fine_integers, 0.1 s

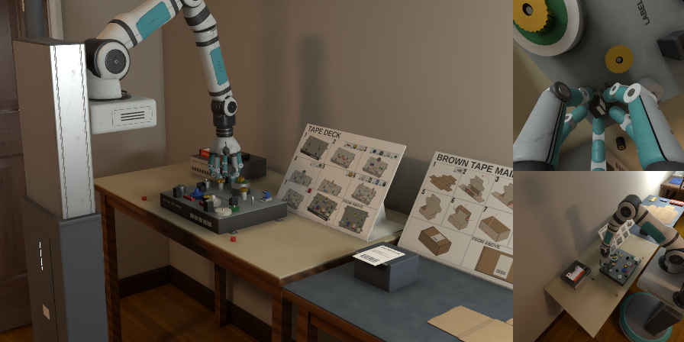R 521 62 874, 1 -1 -100, -5 100 -1, 32, tips 0 -24 147, 22 -7 146, 14 20 146, -14 20 147, -23 -7 147. Base. Camera -733 -1685 1484, 60 75 -26, 78 -62 0
52132,6150,87414,-755,31350,-168,3235,0,-2433,14672,2235,-703,14632,1408,1959,14630,-1398,1959,14650,-2286,-746,14684,0,0,0

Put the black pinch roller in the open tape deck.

52125,6262,88065,-753,31350,-168,3226,0,-2460,14626,2207,-714,14618,1380,1942,14621,-1372,1943,14645,-2247,-739,14694,-8,-3,-2
